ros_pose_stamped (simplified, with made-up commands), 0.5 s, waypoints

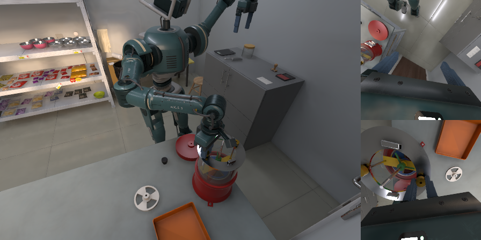R 569 -305 277, 0 0 -100, 4 -100 0, 22. L 317 270 567, 0 0 -100, 0 100 0, 110. Base. Camera 763 -653 775, -52 54 -66, 72 70 1
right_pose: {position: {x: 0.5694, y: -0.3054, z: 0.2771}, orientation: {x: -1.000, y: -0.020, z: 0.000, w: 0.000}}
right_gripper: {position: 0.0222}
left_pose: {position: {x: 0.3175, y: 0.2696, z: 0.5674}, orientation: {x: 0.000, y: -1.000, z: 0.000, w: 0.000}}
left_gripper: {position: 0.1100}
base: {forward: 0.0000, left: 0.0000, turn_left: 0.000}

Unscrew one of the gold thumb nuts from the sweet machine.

right_pose: {position: {x: 0.5693, y: -0.3054, z: 0.2769}, orientation: {x: -0.999, y: -0.038, z: 0.000, w: 0.000}}
right_gripper: {position: 0.0332}
left_pose: {position: {x: 0.3174, y: 0.2695, z: 0.5675}, orientation: {x: 0.000, y: -1.000, z: 0.000, w: 0.000}}
